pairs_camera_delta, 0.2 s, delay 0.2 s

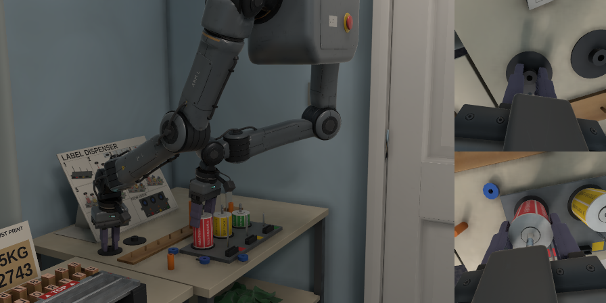R -74 197 1571, -12 96 26, 52 -16 84, 57. L -343 273 1584, -8 93 36, 88 -10 47, 21. Base. Camera 1347, -2 -98 -18

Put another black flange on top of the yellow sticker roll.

R: position x=+0 y=-2 z=-1 grip=+13 | L: position x=+0 y=+1 z=+0 grip=-21
